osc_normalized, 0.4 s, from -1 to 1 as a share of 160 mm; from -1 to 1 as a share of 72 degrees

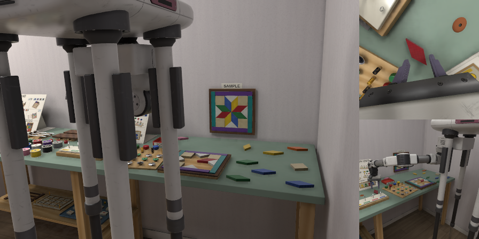R 668 413 48, -1 -1 -100, 52 85 -1, 49. Base. Camera -609 -487 479, 90 37 -21, 37 -93 -4

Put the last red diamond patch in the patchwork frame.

[-0.050, 0.013, -0.077, 0.000, 0.000, 0.007, 0.10, 0.000, 0.000, 0.000]
